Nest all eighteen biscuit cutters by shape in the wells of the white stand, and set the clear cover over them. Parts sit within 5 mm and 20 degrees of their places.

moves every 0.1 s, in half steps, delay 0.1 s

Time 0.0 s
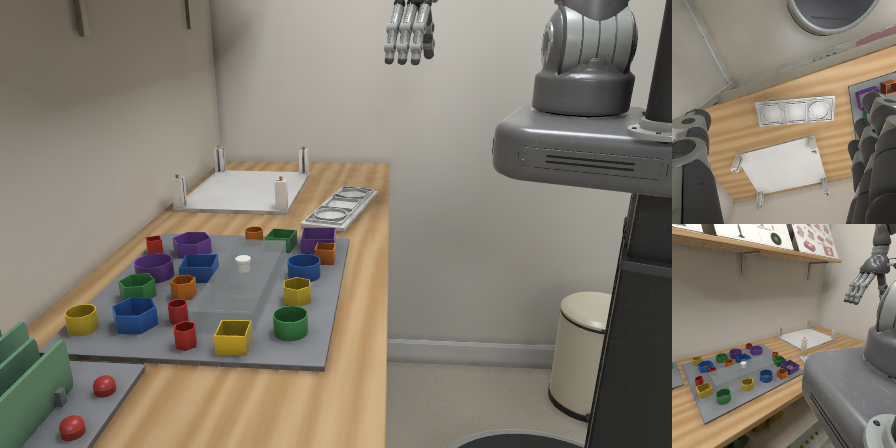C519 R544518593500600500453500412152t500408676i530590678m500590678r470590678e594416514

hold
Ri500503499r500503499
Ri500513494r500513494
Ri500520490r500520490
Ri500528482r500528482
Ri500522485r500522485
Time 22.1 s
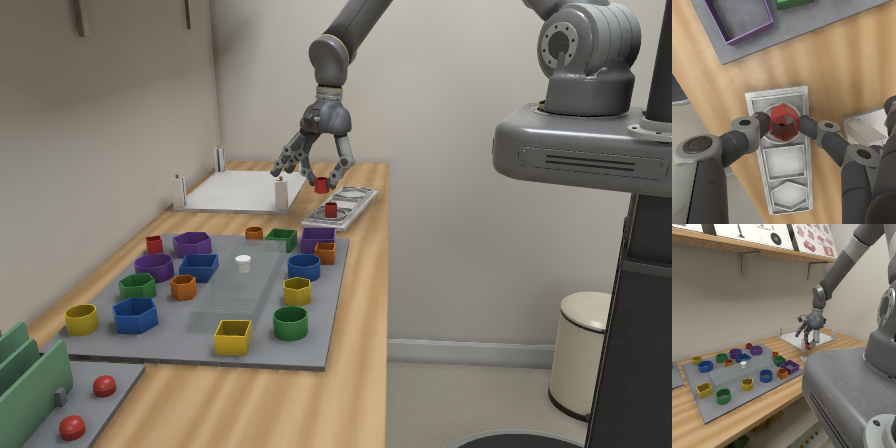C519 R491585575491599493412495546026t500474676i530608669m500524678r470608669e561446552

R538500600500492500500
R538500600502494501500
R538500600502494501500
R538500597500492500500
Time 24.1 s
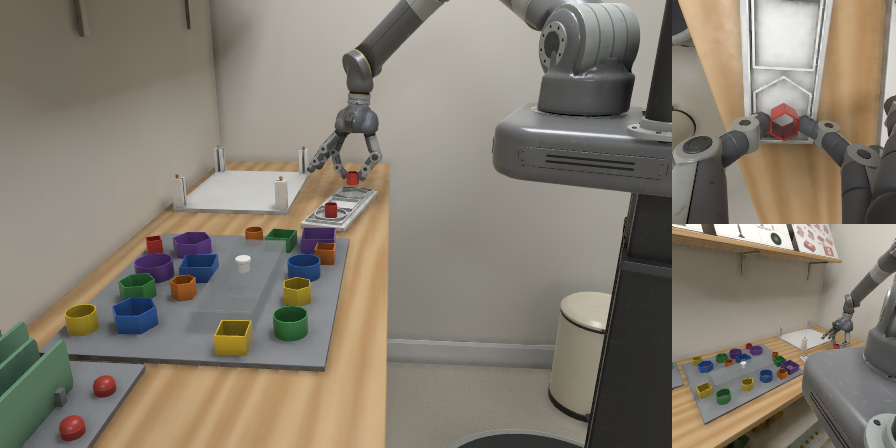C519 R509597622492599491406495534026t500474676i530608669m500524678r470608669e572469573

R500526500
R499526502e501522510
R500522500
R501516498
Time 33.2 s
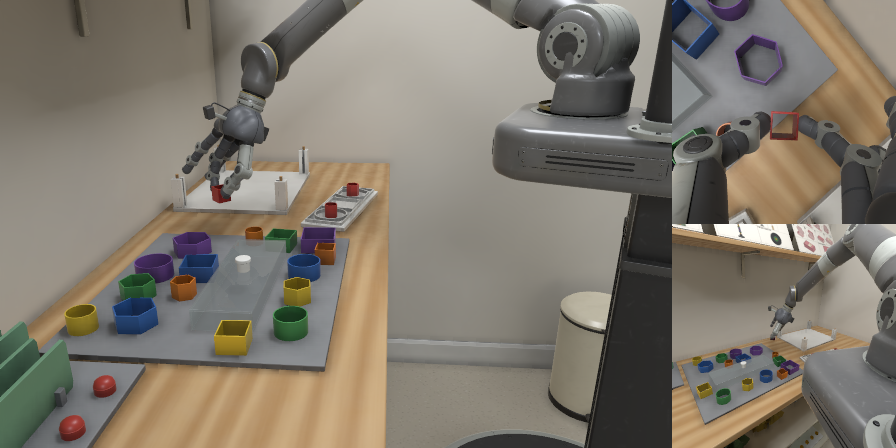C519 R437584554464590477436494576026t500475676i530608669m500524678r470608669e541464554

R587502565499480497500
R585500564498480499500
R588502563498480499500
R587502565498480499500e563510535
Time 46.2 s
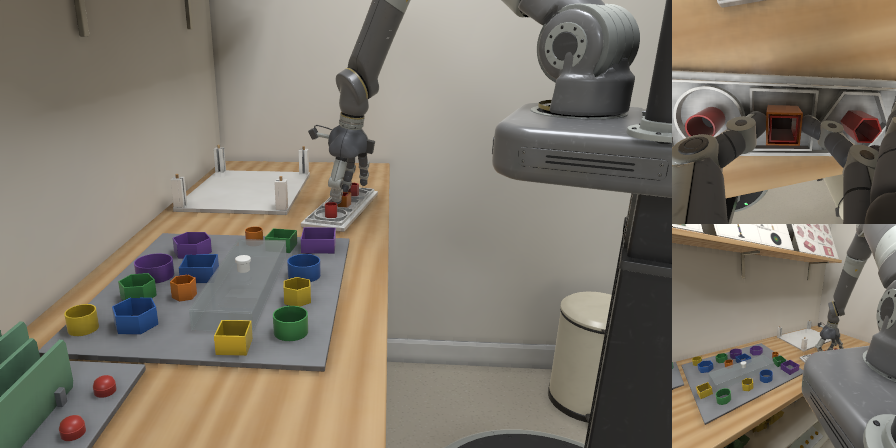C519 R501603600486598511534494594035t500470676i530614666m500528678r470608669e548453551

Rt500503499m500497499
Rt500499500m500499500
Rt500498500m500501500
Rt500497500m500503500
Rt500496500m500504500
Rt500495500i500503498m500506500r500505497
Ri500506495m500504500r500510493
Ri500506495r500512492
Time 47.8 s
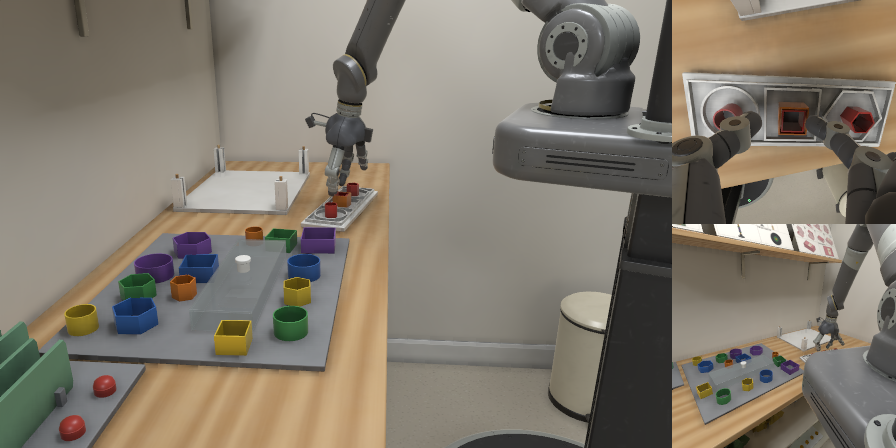C519 R496594592486598511534494594047t500464676i530624657m500534678r470624658e548446543

R441492403
R440498398
R444500402498496499500
R448500415498488499500r500502498
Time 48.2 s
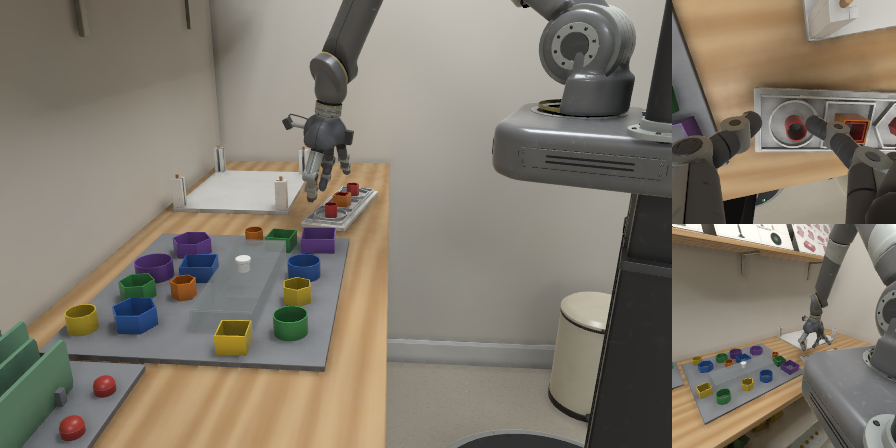C519 R483593571486598511533495594047t500464676i530624657m500534678r470623658e538443530

R457500430501476498500
R467500444501466498500
R473498452499460497500
R473500457499458497500
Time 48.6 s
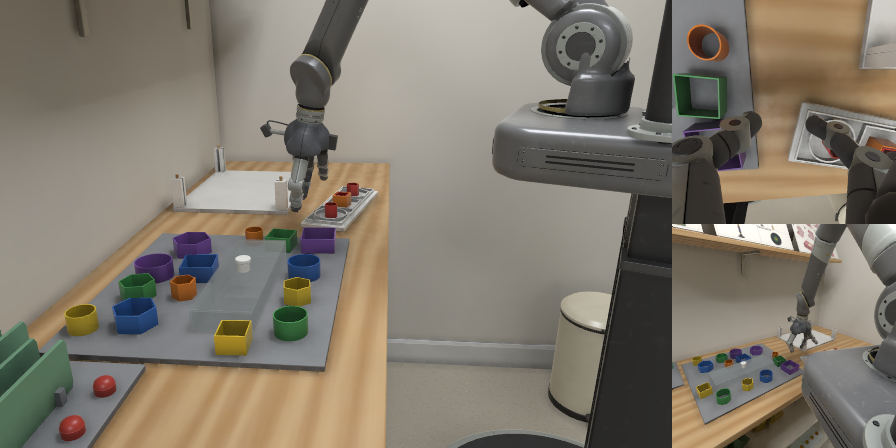C519 R476593557485599508510494599047t500464676i530624657m500534678r470623659e535443525

R471500456499456497500
R472500454499456497500
R472500454499458497500e498508511
R474500455499460497500
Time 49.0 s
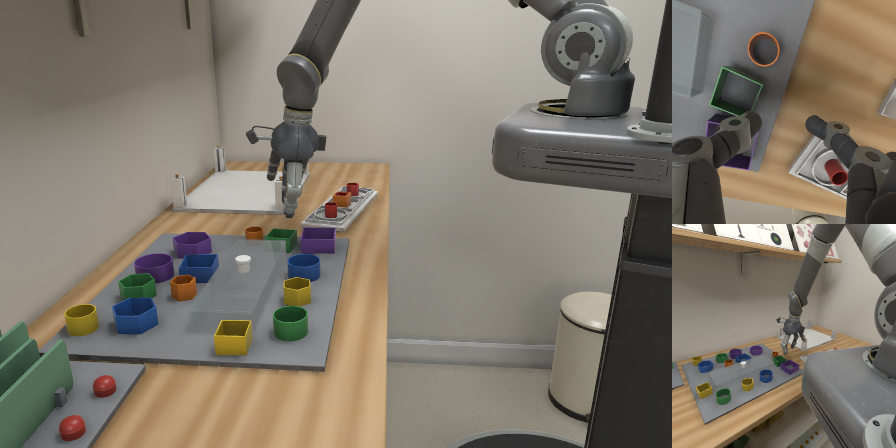C519 R469593547486599503477494597047t500464676i530624657m500534678r470623659e534444526

R473500457499458497500
R471500453501458498500
R471500453501458498500
R472500454501458498500
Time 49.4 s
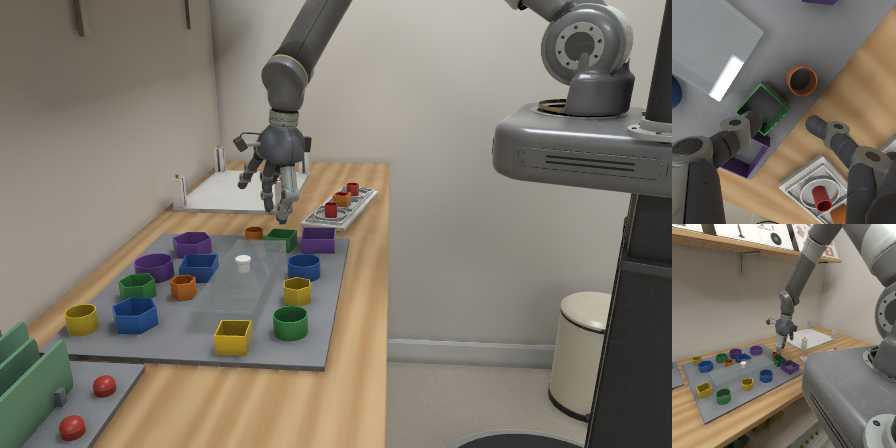C519 R463593537487599500447494585047t500464676i530624657m500534678r470623659e532446525

R472500454501458498500
R474500455501460498500
R472498454501460498500
R472500454501458498500
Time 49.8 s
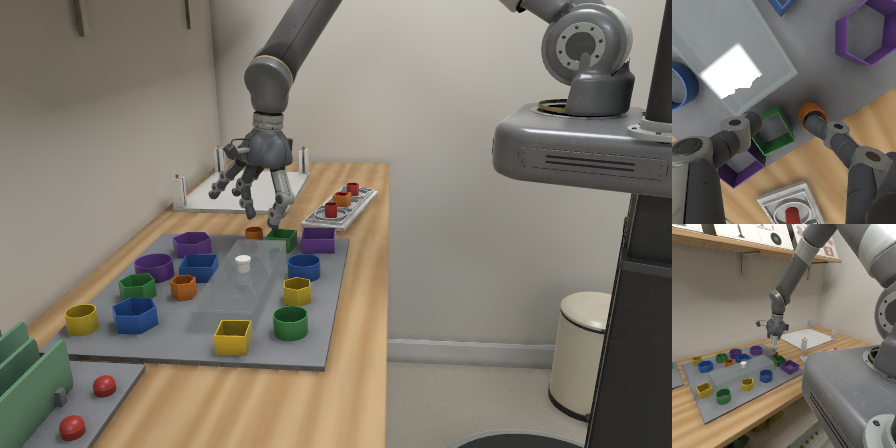C519 R457593527489599497423494563047t500464676i530624657m500534678r470623659e529449525

R472500454503458499500
R472500454503458499500
R472500454503458499500
R472500454503458499500
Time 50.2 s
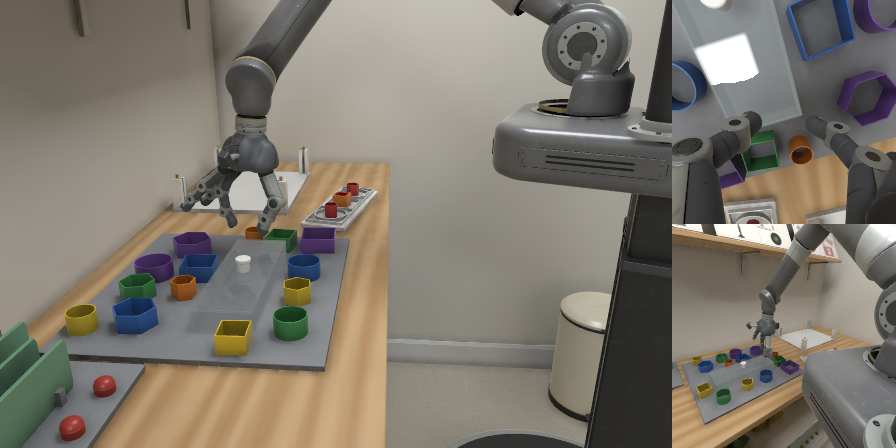C519 R451593516491600496406493535047t500464676i530624657m500534678r470623659e525452523

R471500453503458499500
R473500452503458499500
R472500454502460501500
R472498454502460501500
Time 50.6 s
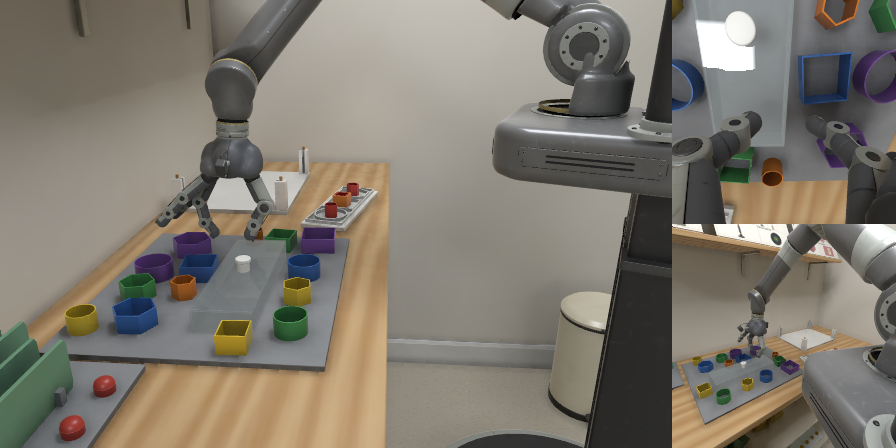C519 R446593507493600495400493507047t500464676i530624657m500534678r470623659e522455521

R474500455502458501500
R471500453502458501500
R472500454502458501500
R472500454502458501500e480524490
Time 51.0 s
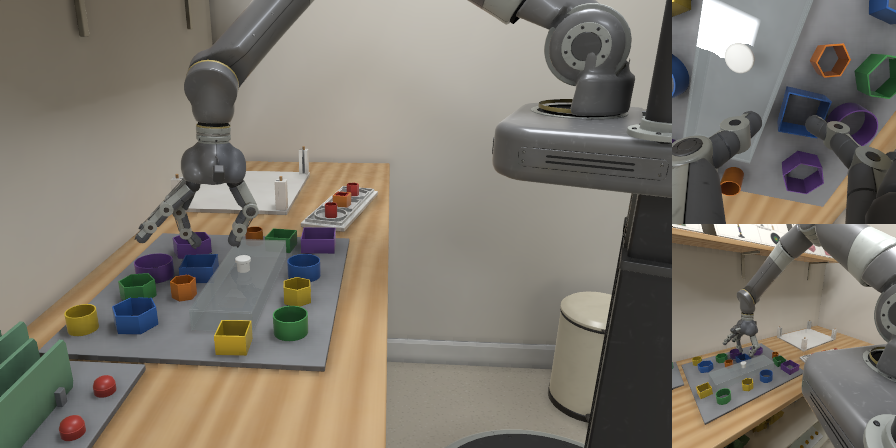C519 R439593497494600494403493475047t500464676i530624657m500534678r470623659e518460518

R472502454503458502500e480526487
R472502454503460502500
R472504454502460501500
R472504454501458503500
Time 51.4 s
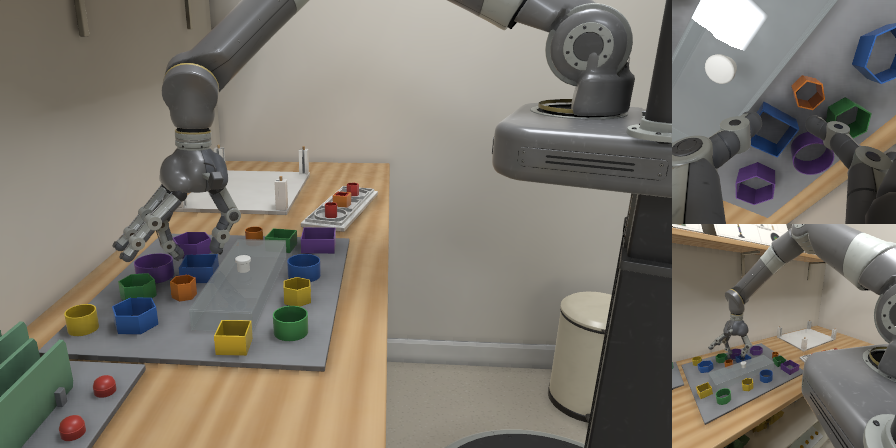C519 R432593485495600494419493442047t500464676i530624657m500534678r470623659e513467514

R479510463501462503500
R484516473501470503500
R492516486502480501500
R498508496
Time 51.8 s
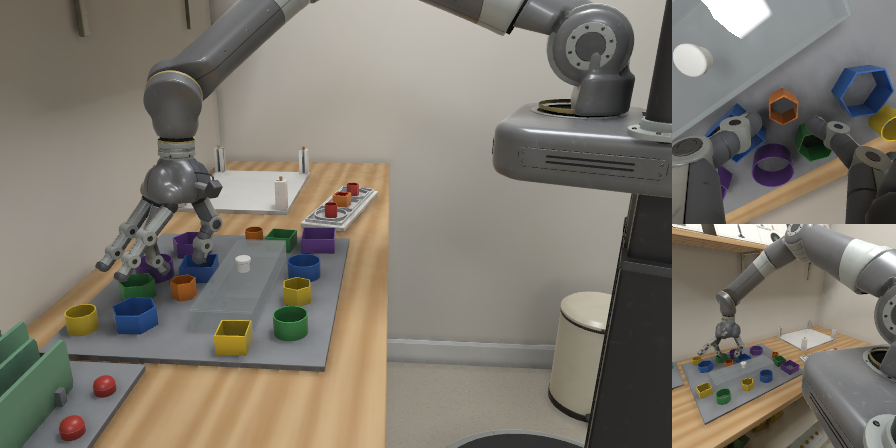C519 R429596479496600494435493424047t500464676i530624657m500534678r470623659e509472511

hold
hold
hold
R500512500
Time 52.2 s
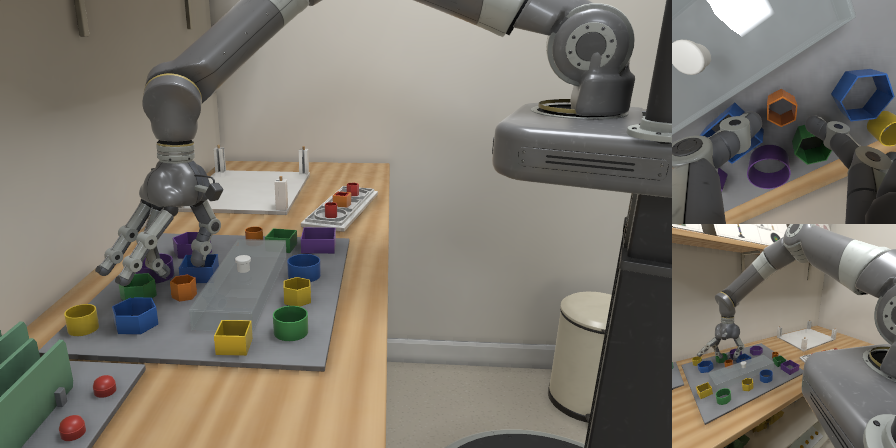C519 R429596479495600494435493424047t500464676i530624657m500534678r470623659e509472511

R500524500
R500530500
R500530500
R500524500
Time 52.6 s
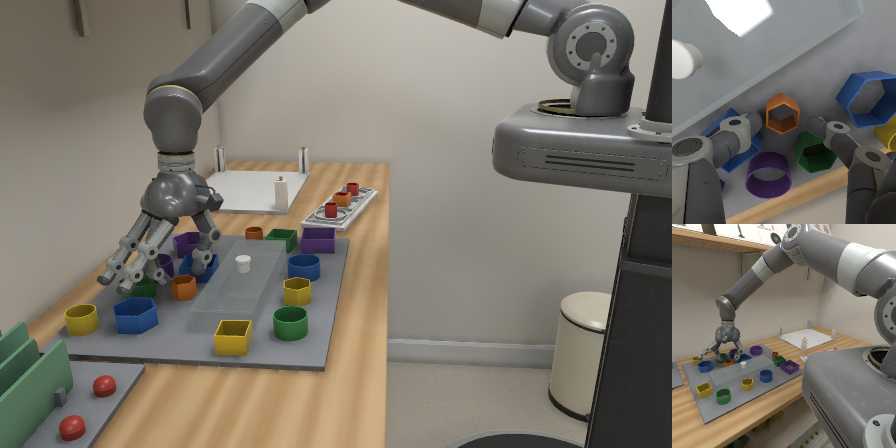C519 R429602479496600494435493424047t500464676i530624657m500534678r470623659e508476511

R500518500
hold
hold
hold
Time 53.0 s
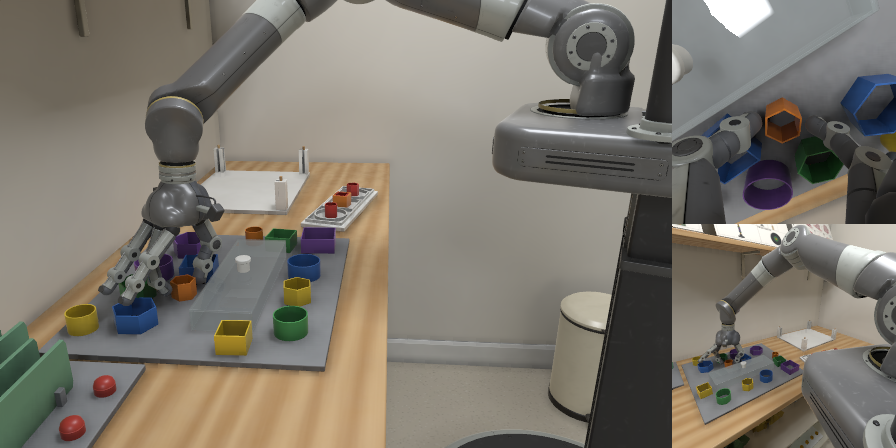C519 R429605479495600494435493424047t500464676i530624657m500534678r470623659e507477511

hold
Rt500505500m500495500r500502498
Rt500506500m500494500
hold
Rt500506500m500494500
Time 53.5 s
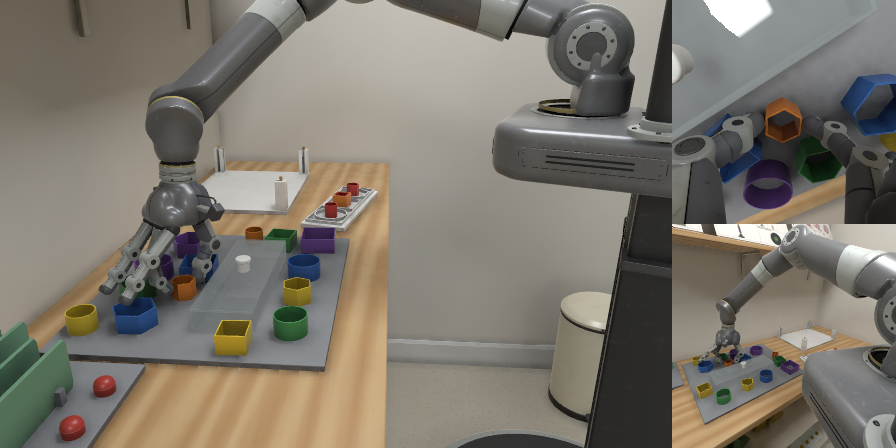C519 R429605479495600494435493424038t500468676i530624657m500529678r470622659e507477511

Rt500506500m500494500
Rt500502499m500498499
Rt500504499i500496503m500494498r500500499
Ri500494505r500498502
R500498500t500505499i500494505m500493498r500496503
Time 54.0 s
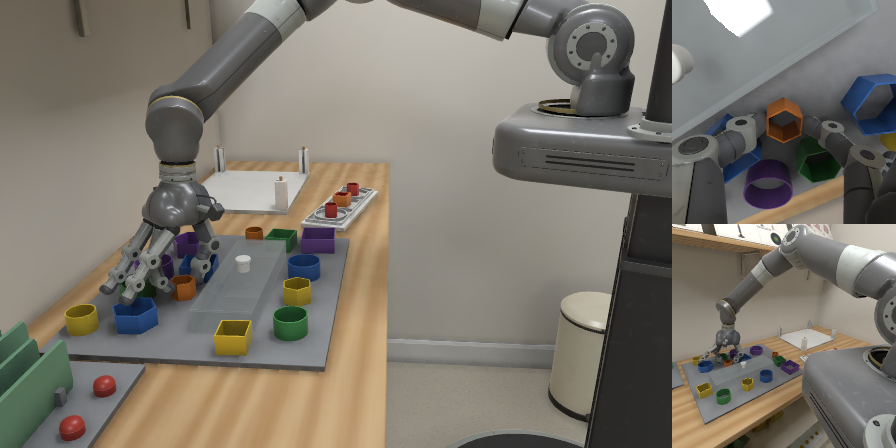C519 R429605479495600494435493424035t500470676i530621659m500528678r470619662e507477511

R500482500i500495504r500498502
R502460501i500494505r500498501
R504436505500502500500i500494505
R506422513500506500500i500494505r500501499
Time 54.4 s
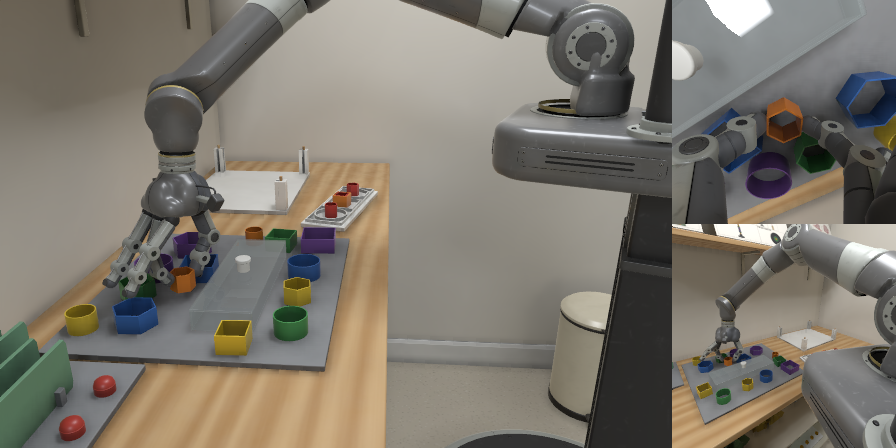C519 R429597480495600494435493425034t500471676i530615665m500528678r470612667e510472511

R523432538500514500500i500493504e536446530
R540450568498520499500i500496503e544446547
R549472590498522499500e546452551
R553490595498522499500
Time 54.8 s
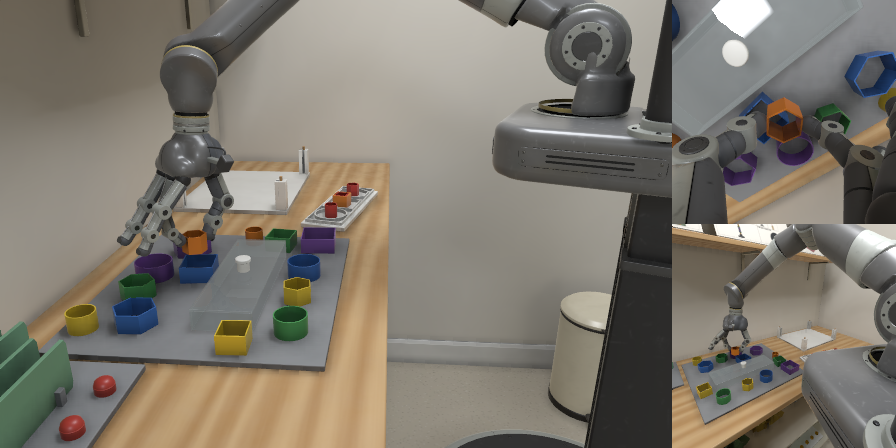C519 R436585493494600495425492434034t500471676i530610669m500528678r470612668e519459519

R554500594501522498500
R553500595501522498500
R555500596500522500500i500501499
R555500596498522499500
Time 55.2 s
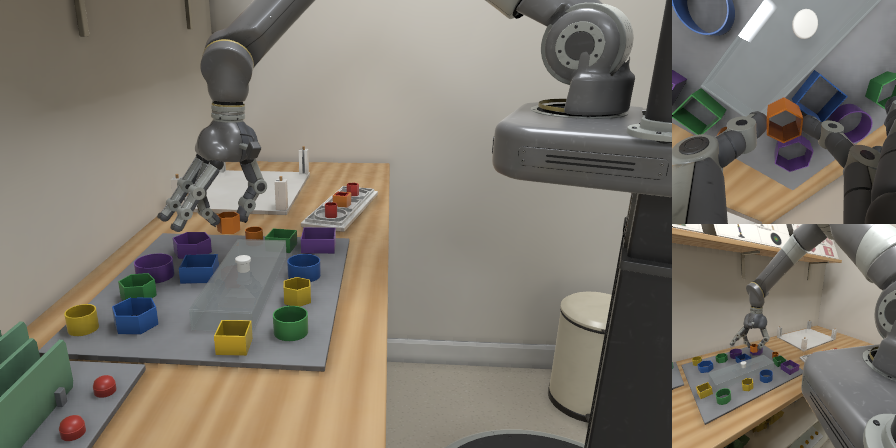C519 R447585511493600496417492446034t500471676i530609669m500528678r470612668e526454526

R553500595499522497500
R553500593501522498500i500499501
R554500594501522498500
R556500595501522498500e545490541
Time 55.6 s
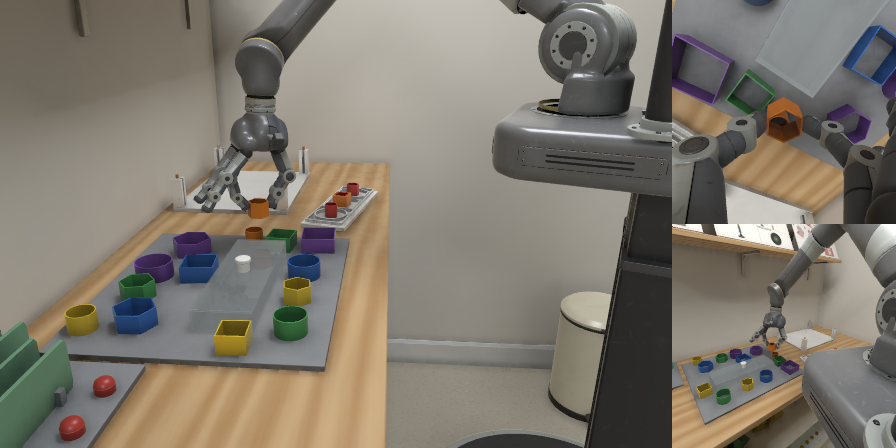C519 R459585532493600497408492460034t500471676i530610669m500528678r470612668e535449534

R553500595500522500500i500501499e546494539
R553500595500522500500
R551500594501522498500
R553500595501522498500i500499500
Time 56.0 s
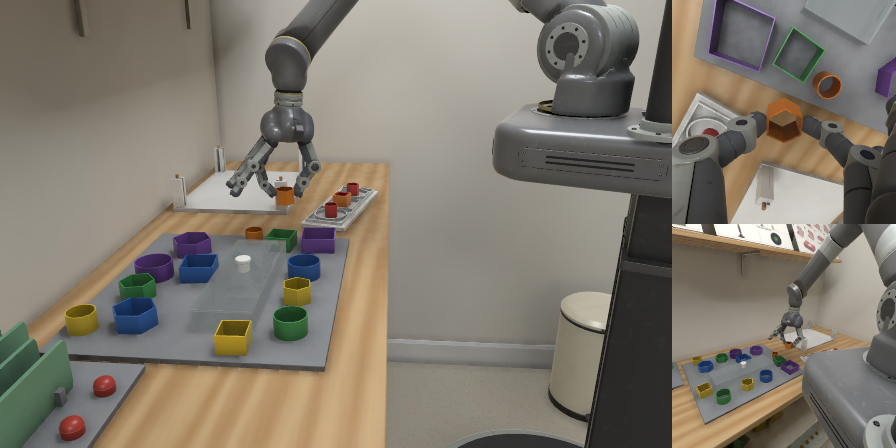C519 R472585556493600499403493479034t500471676i530610668m500528678r470612668e547447544

R553500595500522500500
R554498594500520500500
R554500594500522500500
R553500595500522500500
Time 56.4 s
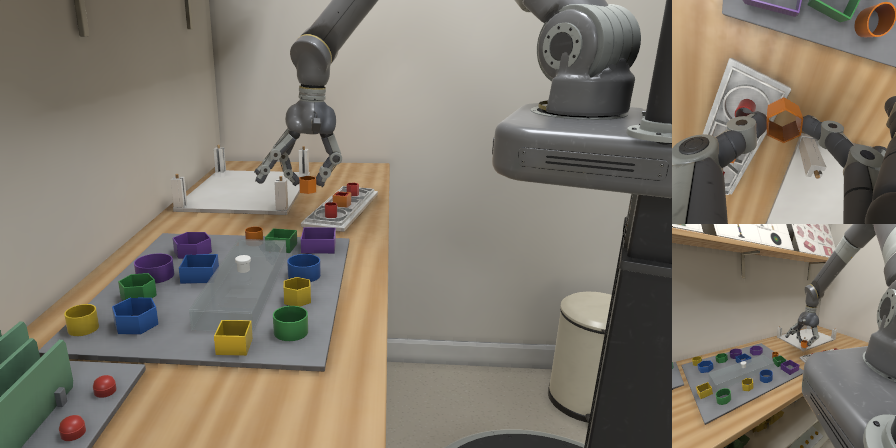C519 R484585577492600499400492495034t500471676i530608669m500528678r470612668e555447550

R553500595500522500500
R553500595500522500500e536512533
R554500594501522498500e535516531
R554500594501522498500e531516529
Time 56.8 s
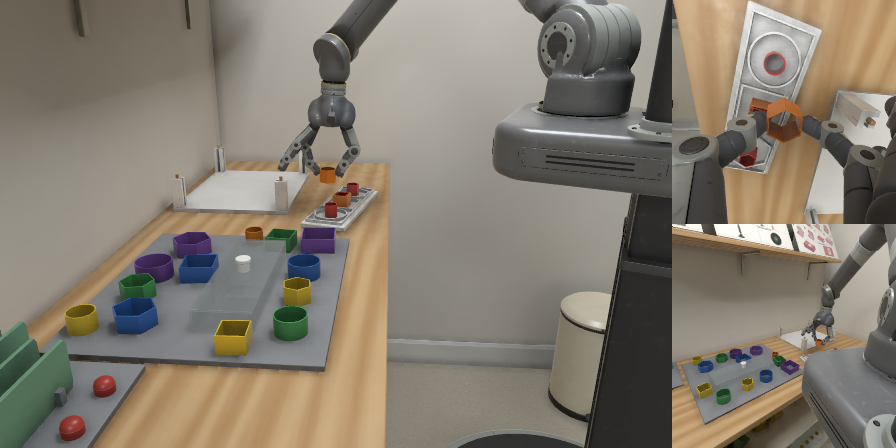C519 R496585598493600501401493512034t500471676i530608669m500528678r470612668e563450557

R553504593502522501500e528520527
R550508589502520501500
R543518577500518500500
R533528559500516500500
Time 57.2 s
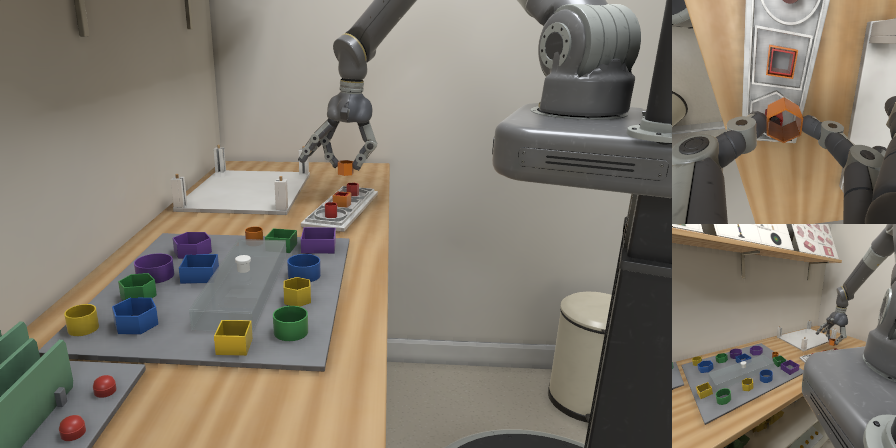C519 R507587617493600502404493527034t500471676i530608669m500528678r470612668e569456564

R517532532503512499500
R506528513503508499500
R501516503
R500506500
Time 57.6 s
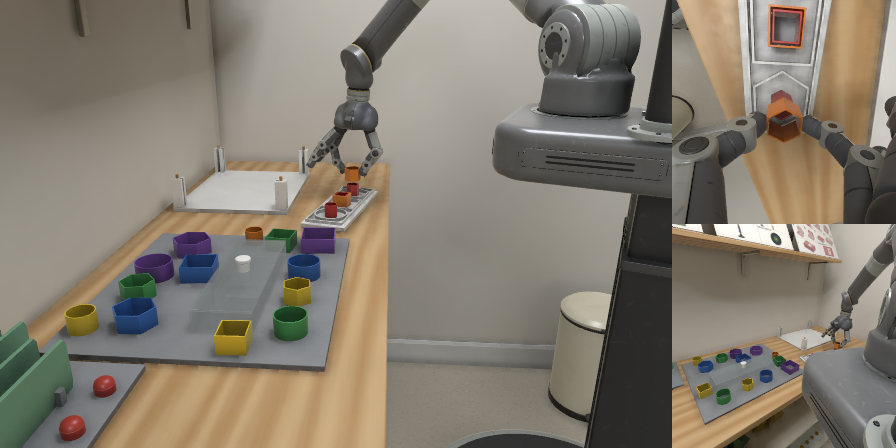C519 R509593622493600503406493533034t500471676i530608669m500528678r470612668e568460566

hold
hold
hold
hold
R500504500
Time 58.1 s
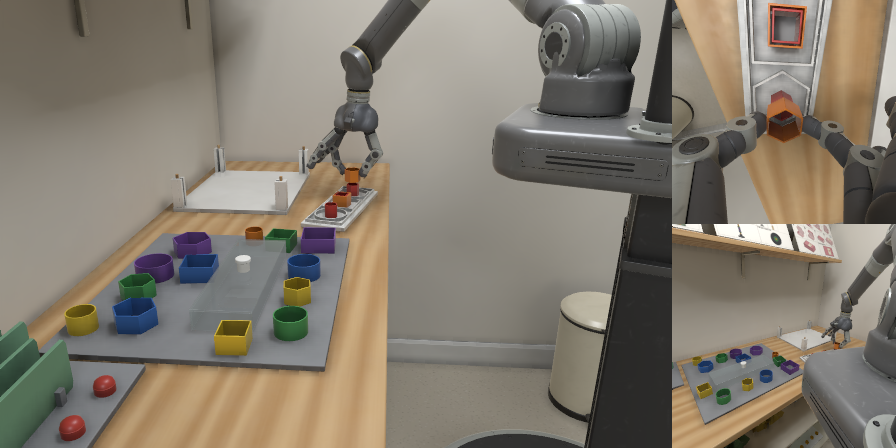C519 R509593622493600503406493533034t500471676i530608669m500528678r470612668e568460566

R498510499498500499500
R498516499
R500520500
R500524500
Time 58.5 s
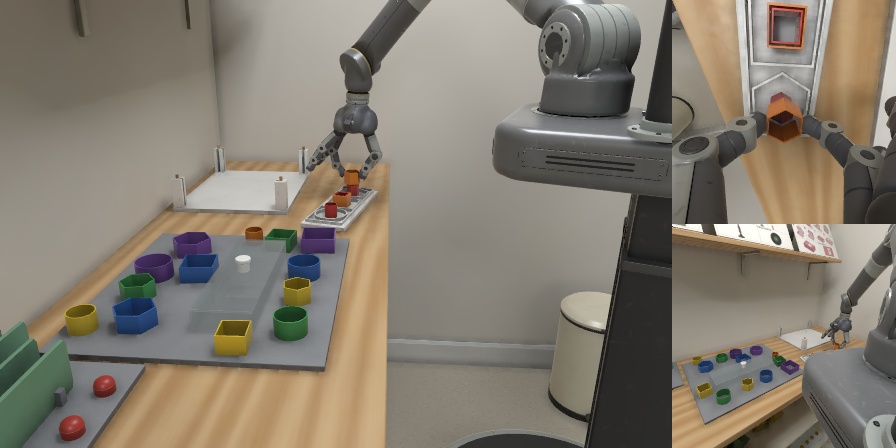C519 R509596622494600502406493533034t500471676i530608669m500528678r470612668e567463567

R500526500
R500526500
R500524500
R500516500
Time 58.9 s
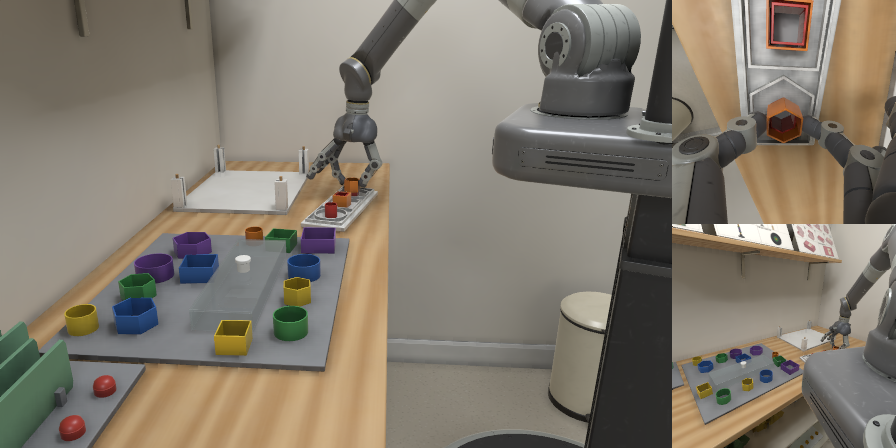C519 R509601621494600502406494533034t500471676i530608669m500528678r470612668e566465569

R500510500
R500504500
hold
hold
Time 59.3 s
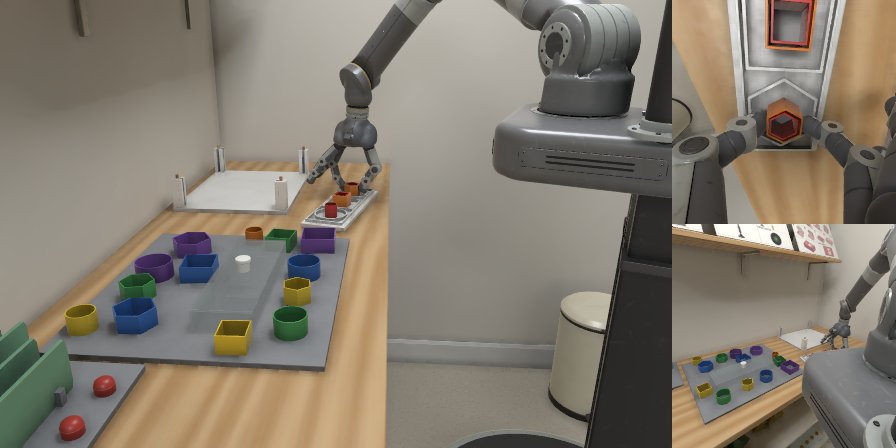C519 R509603622494600502406493533034t500471676i530608669m500528678r470612668e565467569

Rt500502499m500497499r500502499
Rt500501500m500499500r500501500
Rt500498500m500502500
Rt500497500m500503500
Rt500496500m500504500
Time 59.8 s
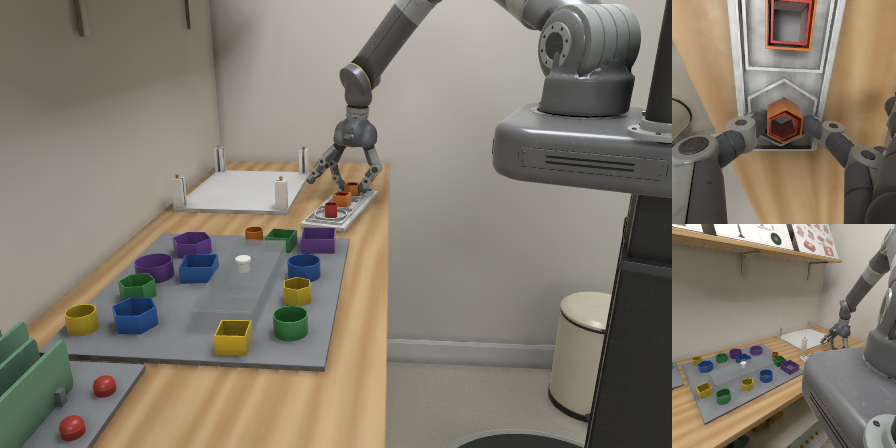C519 R509603622494600502406493533038t500469676i530608669m500530678r470612668e565467569

Rt500493500i500505497m500506500r500504497
Rt500495500i500510493m500504500r500508494
Ri500512491r500510492
Ri500510492r500509492
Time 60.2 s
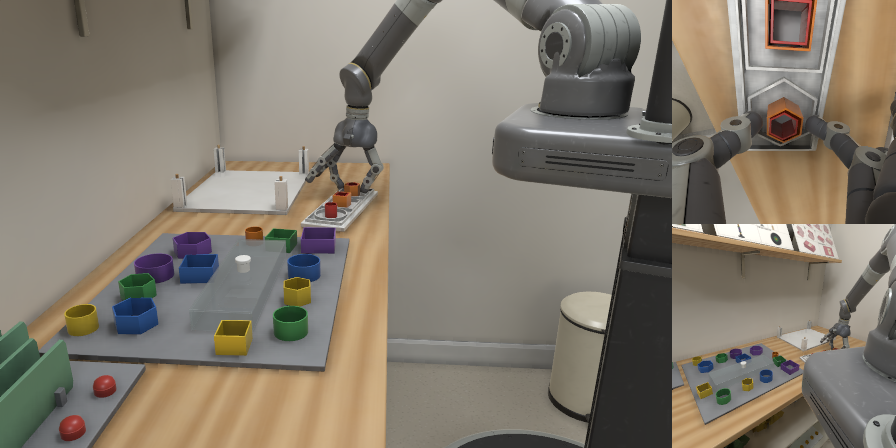C519 R509603622494600502406493533048t500463676i530617663m500535678r470617664e565467569

Ri500507494r500505495
R500490500i500505496r500505496
R500474500r500503497
R499452497500506500500r500503497
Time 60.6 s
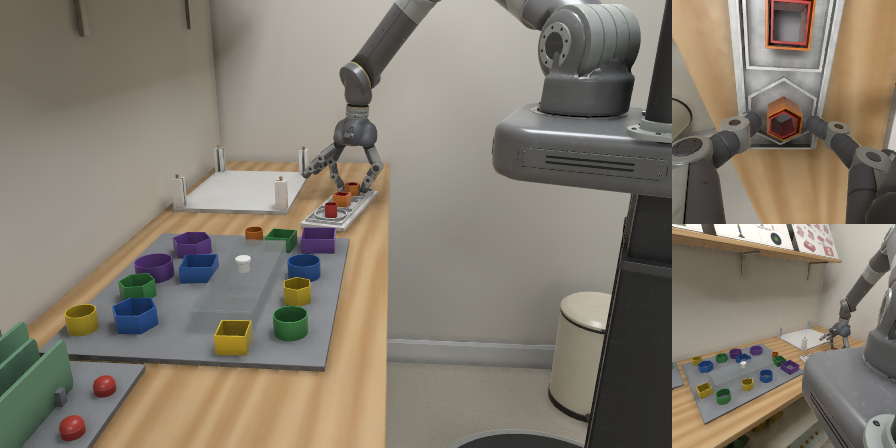C519 R509601622494600502406493533049t500463676i530624657m500535678r470619662e566465569

R497430493500512500500r500505496
R483430475498518499500r500505496
R462448448498522499500
R447472423498524499500r500505496
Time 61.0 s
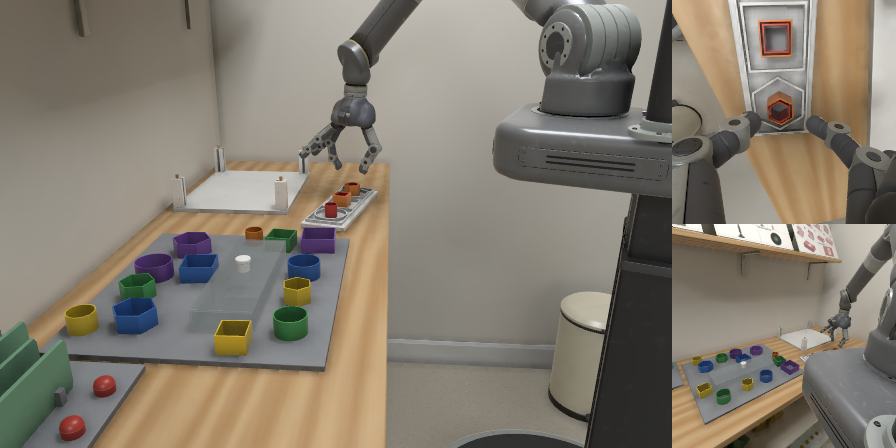C519 R505587616494600503411493545049t500463676i530625657m500535678r470622660e564455561

R440488415500524500500e459472460
R440498412500524500500e455480459
R440500412498524499500r500502498e451484457
R438500411498524499500e450486456
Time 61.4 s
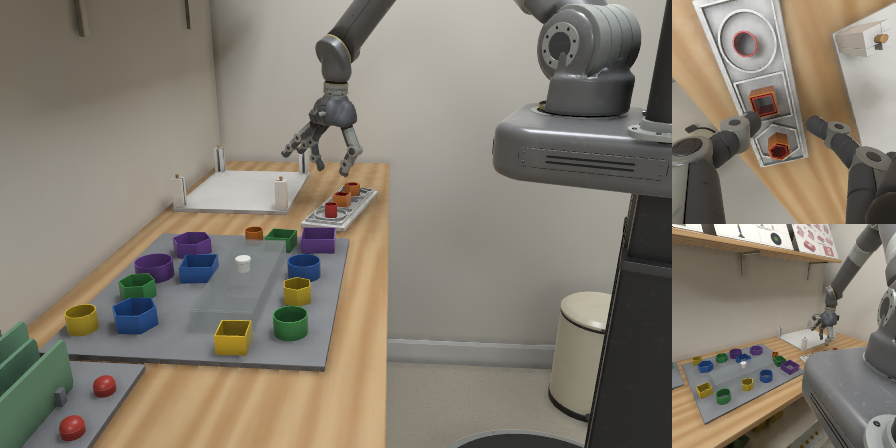C519 R492586597495600503421494561049t500463676i530625657m500535678r470623659e555450552

R437500413501524498500e449488453
R436500410500524500500r500503497
R438500411500524500500
R438498411500524500500
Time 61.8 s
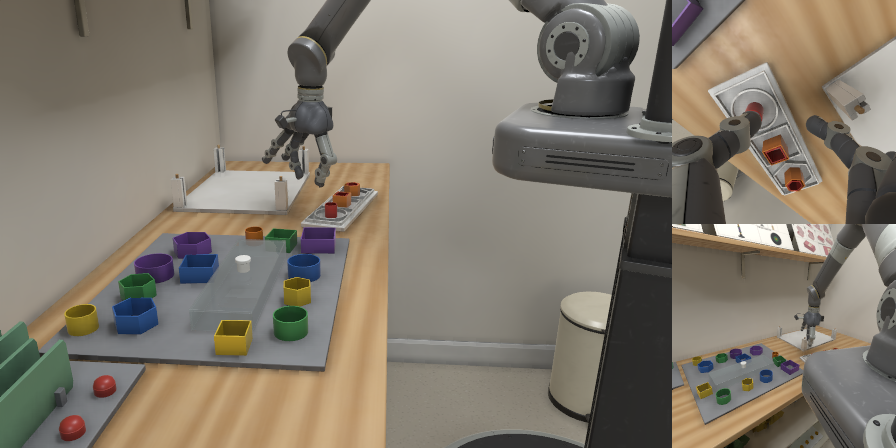C519 R480586579496600504433494574049t500463676i530625657m500535678r470622659e546448544

R438498411500524500500
R438500411500524500500
R437500413500524500500
R437500413500524500500
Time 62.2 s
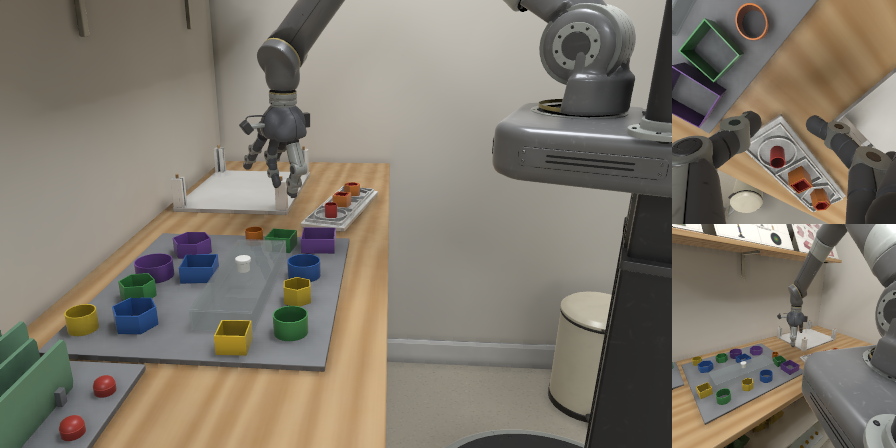C519 R466586560497600505448494585049t500463676i530625657m500535678r470622659e535447532

R440502412500524500500
R448516425500522500500
R466540450500518500500
R481550474499514502500
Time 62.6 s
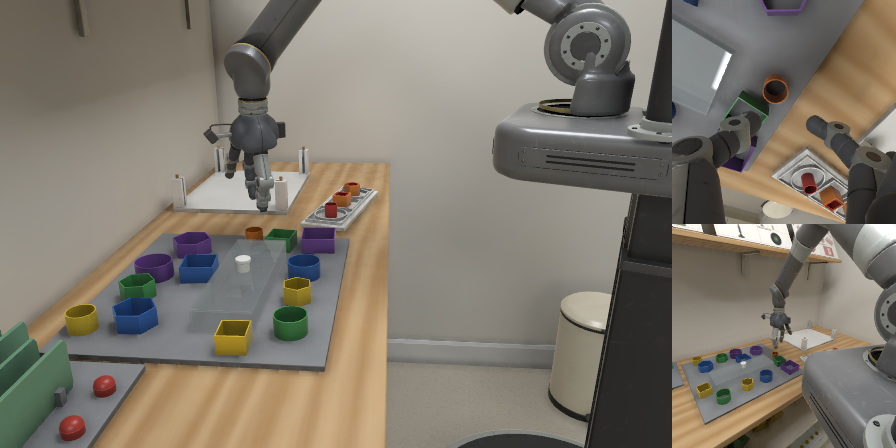C519 R453590541499600505465494594049t500463676i530625657m500535678r470622659e523453519

R492544490499510502500
R499526497499506502500
R500510500
hold
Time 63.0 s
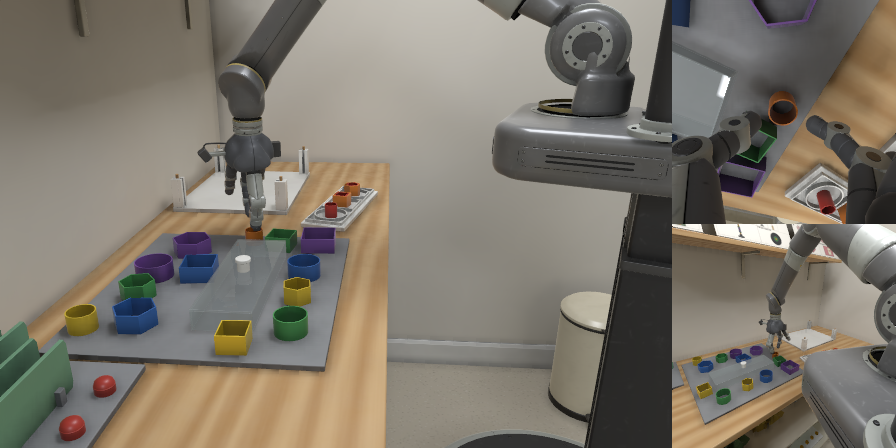C519 R452597540498600505471495595049t500463676i530625657m500535678r470622659e520457519

hold
R500512500
R500524500
R502530501e491520511
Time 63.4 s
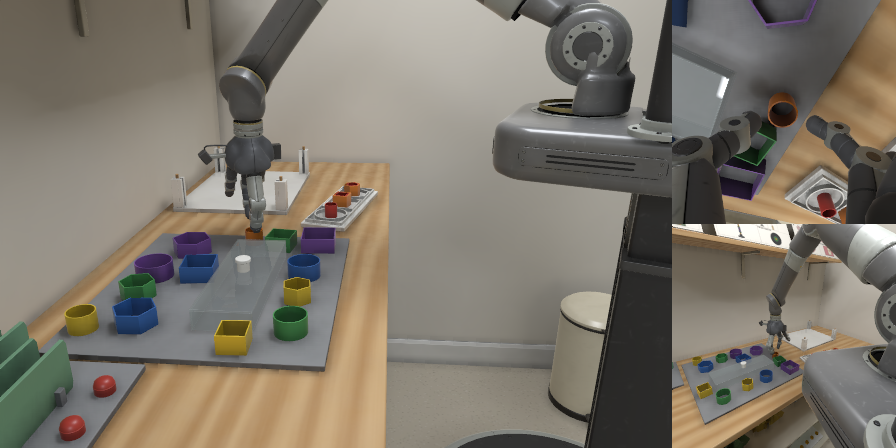C519 R452599540498600505470495595049t500463676i530625657m500535678r470622659e519458519

R500528500
R500524500500500500500
R500518500
R500510500
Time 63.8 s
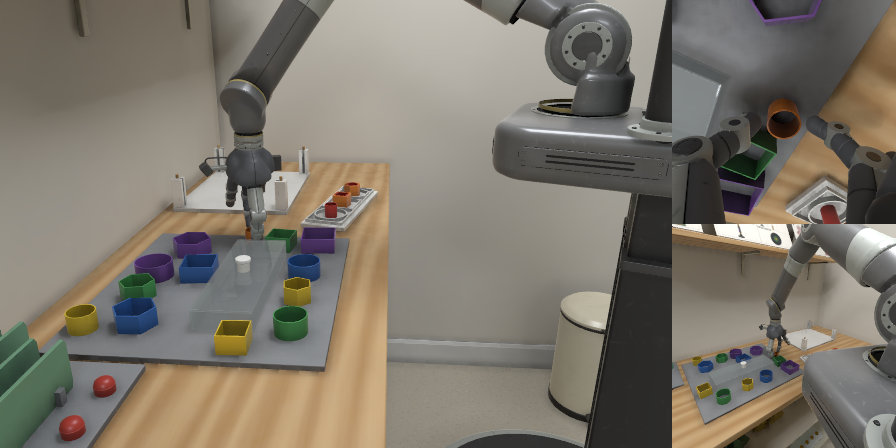C519 R452605540499600505470495595049t500463676i530625657m500535678r470622659e518462520

hold
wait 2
Rt500505500m500495500r500502498
Rt500506500m500494500
hold
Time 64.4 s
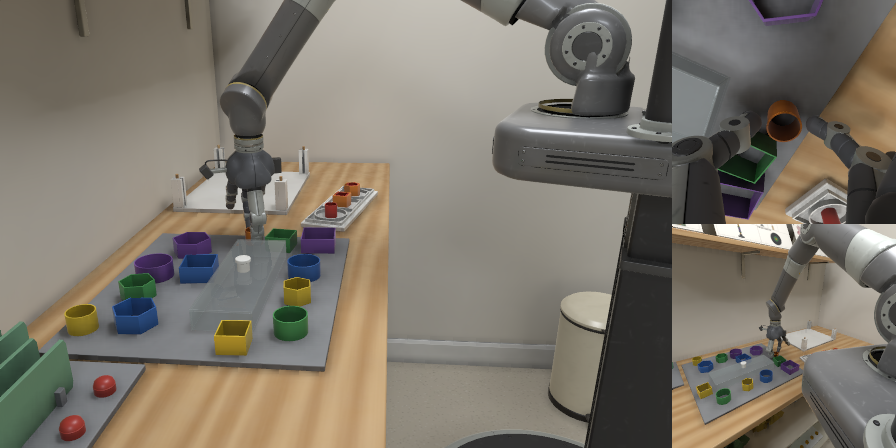C519 R452605540498600505470495595045t500465676i530625657m500533678r470622660e518462520

Rt500506500m500494500r500503497
Rt500506500m500494500
Rt500506500m500494500
Rt500503498i500498502m500495498r500503497
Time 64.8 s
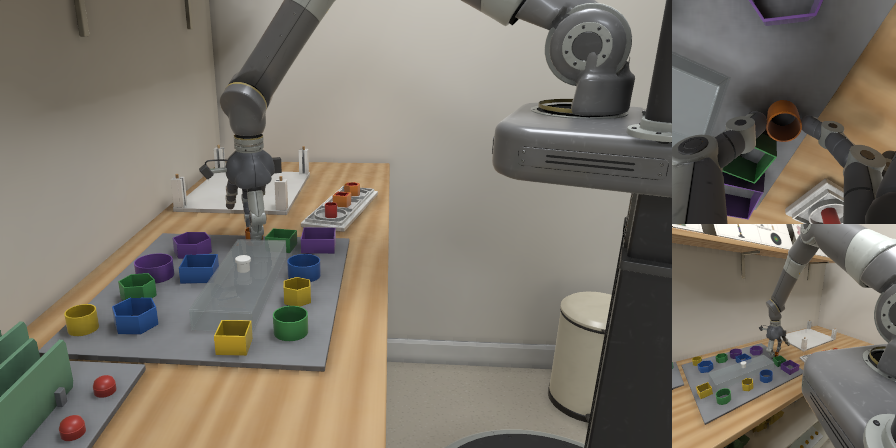C519 R452605540498600505470495595034t500470677i530625657m500528679r470621661e518462520

Rt500503498i500493506m500494497r500499500
R502498501i500493506r500498502
R502482501i500492506r500498502
R500462500t500504499i500492506m500495499r500499500
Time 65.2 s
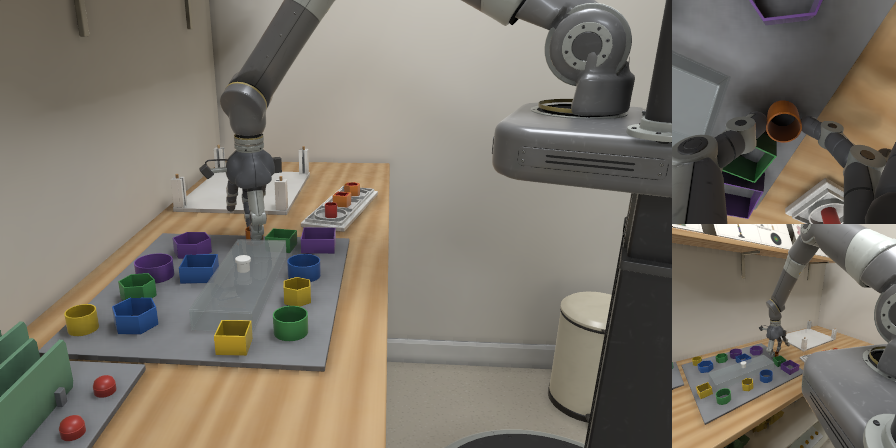C519 R452603540498600505470495595034t500470676i530618663m500527678r470616664e518461520

R502438501i500493505r500499500
R509424508500498500500i500493505r500499501
R535430531500496500500r500494504
R562448556500494500500
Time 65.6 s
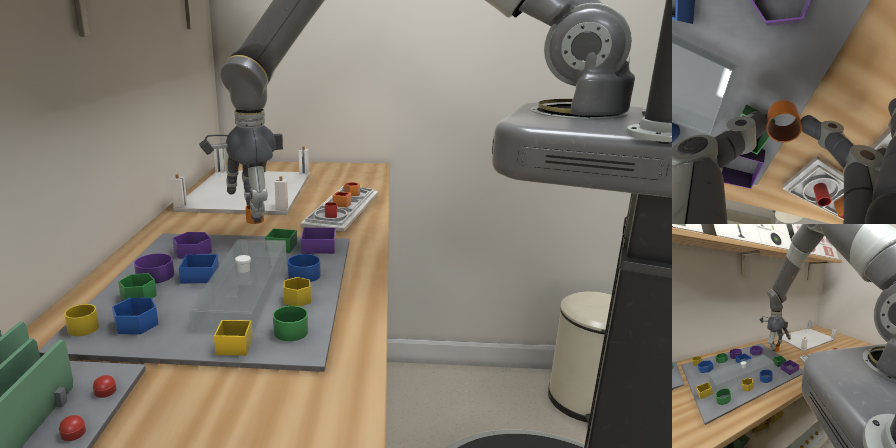C519 R456589543498600505469494595034t500470676i530610668m500528678r470615665e525451520

R575472572499494497500i500498501r500498501
R579490574499492497500r500498501
R580500575498492499500
R580500575498494499500e550486548
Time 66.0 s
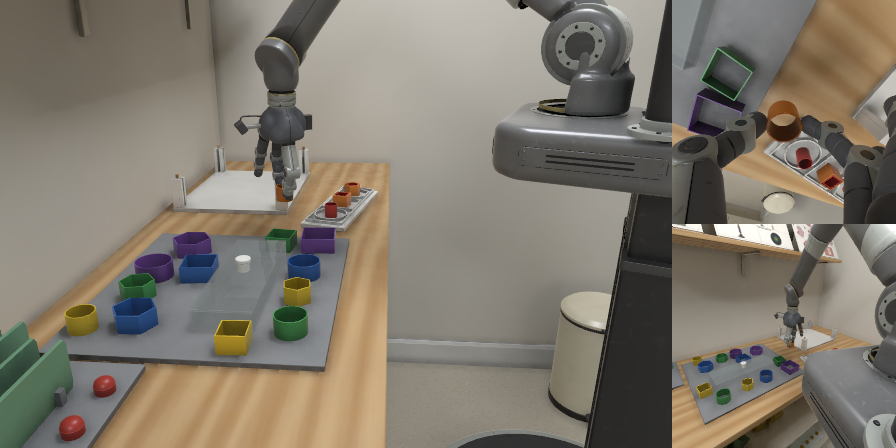C519 R473585559498600505463495593034t500470676i530608670m500528678r470610668e536444528

R582502576501494498500
R579506574501494498500
R567516562498494499500
R555528552500496500500
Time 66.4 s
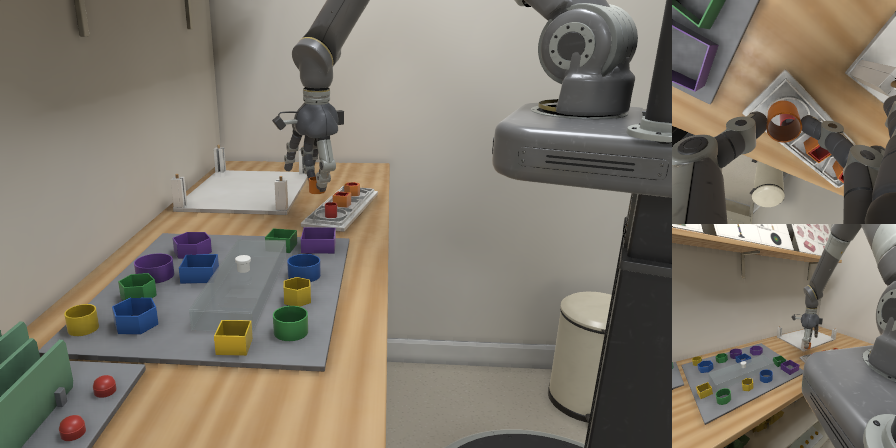C519 R489587575498600504459495591034t500470676i530608669m500528678r470609669e546443538

R535534531500496500500
R514532511
R503520502
hold
